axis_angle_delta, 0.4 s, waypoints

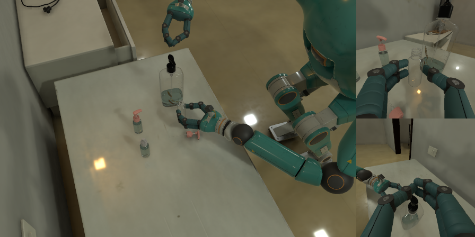R 613 -191 723, 54 76 -37, 84 -52 16, 0, tips 0 -5 145, 12 4 146, -12 4 146. L 618 -64 507, 56 -81 -19, -82 -57 1, 25, tips 0 21 145, 12 -21 146, -12 -21 146. Camera 886 600 1455, -20 -55 -81, -94 35 0

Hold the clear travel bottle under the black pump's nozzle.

right position: 0.0 0.0 0.0; thumb: 0.0 0.3 -0.1; index: 0.0 -0.2 -0.1; middle: 0.0 -0.2 -0.1
left position: -0.1 -0.2 0.7; rotation: 0.82 0.09 -0.56 2.7; gripper: 1.0; thumb: 0.0 -1.4 -0.5; index: 0.0 1.1 -0.3; middle: 0.0 1.1 -0.3
